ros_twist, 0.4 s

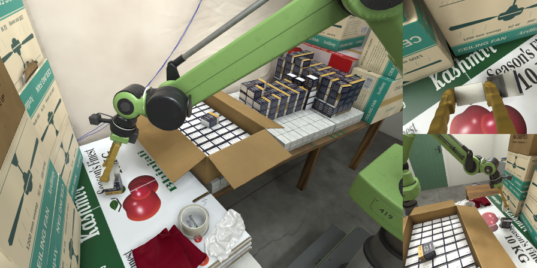R 748 -642 829, 40 -18 -90, -42 -91 0, 45. Camera 823 -48 1359, -47 -65 -59, -81 58 1

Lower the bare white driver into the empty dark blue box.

twist: {linear: {x: -0.013, y: -0.044, z: 0.015}, angular: {x: 0.02, y: -0.02, z: -1.24}}
gripper: {position: 0.038}
